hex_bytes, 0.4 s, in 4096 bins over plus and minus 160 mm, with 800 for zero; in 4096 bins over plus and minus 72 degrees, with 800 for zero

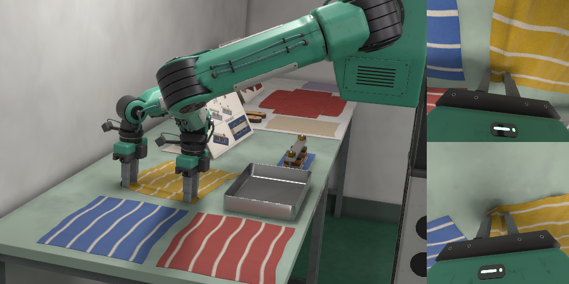R -200 600 1718, 0 100 0, 41 0 91, 31. L -25 600 1632, 0 100 0, 39 0 92, 31. Base. Camera 614, 2 26 96, 100 -6 0

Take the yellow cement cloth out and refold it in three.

7FC84A7FD800800800D4C7FE8457FF7F87FD801D46800800800
